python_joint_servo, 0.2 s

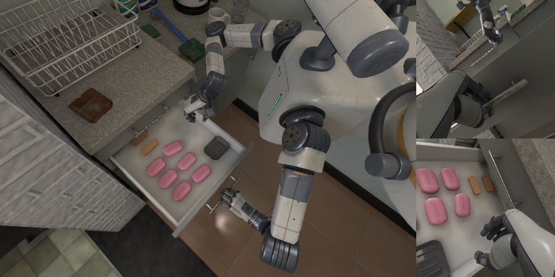R joints 64 30 -85 128 -134 99 -86, 324 -28 172, -27 0 -96, 96 -2 -27, 30, tips 15 24 125, 21 69 126, 4 70 125, -12 70 122, -27 72 109. L joints 23 65 -130 85 -112 -87 158, 178 235 34, 55 -43 -71, -56 43 -70, 3, tips 15 -36 124, 21 -54 125, 4 -55 125, -13 -56 121, -28 -52 109. Torso joints 460. Camera 312 409 878, -4 -45 -89, -100 -6 8
right.servo_j([1.116, 0.516, -1.476, 2.226, -2.347, 1.736, -1.509])
right.gripper.move(0.030)
right.move_thumb(0.015, 0.024, 0.125)
right.move_index(0.021, 0.069, 0.126)
right.move_middle(0.004, 0.070, 0.125)
right.move_ring(-0.012, 0.070, 0.122)
right.move_little(-0.027, 0.072, 0.109)
left.servo_j([0.395, 1.135, -2.265, 1.490, -1.952, -1.525, 2.749])
left.gripper.move(0.003)
left.move_thumb(0.015, -0.036, 0.124)
left.move_index(0.021, -0.054, 0.125)
left.move_middle(0.004, -0.055, 0.125)
left.move_ring(-0.013, -0.056, 0.121)
left.move_little(-0.028, -0.052, 0.109)
torso.move(0.460)

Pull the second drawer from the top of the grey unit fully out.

right.servo_j([1.115, 0.517, -1.477, 2.228, -2.349, 1.735, -1.508])
left.servo_j([0.361, 1.138, -2.272, 1.462, -1.964, -1.571, 2.758])
left.gripper.move(0.000)
left.move_thumb(0.020, -0.073, 0.105)
left.move_index(0.019, -0.034, 0.115)
left.move_middle(0.005, -0.045, 0.119)
left.move_ring(-0.012, -0.052, 0.120)
left.move_little(-0.027, -0.051, 0.108)
